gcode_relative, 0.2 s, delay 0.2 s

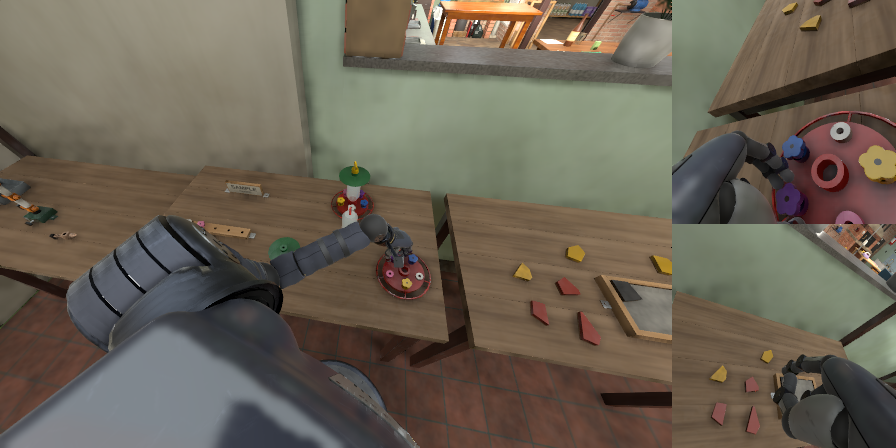R 543 -278 1241, 0 0 -100, 100 0 0, 0, tips 33 78 94, 29 110 122, 5 40 64, -10 38 58, -22 37 54. L 521 148 848, 0 0 -100, -90 43 0, 34, tips 14 -22 125, 22 -71 125, 7 -71 125, -10 -41 58, -22 -41 53. Base. Head 41 52. Camera 107 49 1505, 46 41 -79, 66 -75 0

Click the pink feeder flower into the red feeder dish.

T2 G91 G1 X-16.6 Y12.9 Z15.9 A0.0 B0.0 C2.3 S37.1
T2 M100 (index) 0.4 -1.0 0.0
T2 M100 (middle) 0.0 -1.1 0.1
T2 M100 (little) -0.5 -0.5 1.2
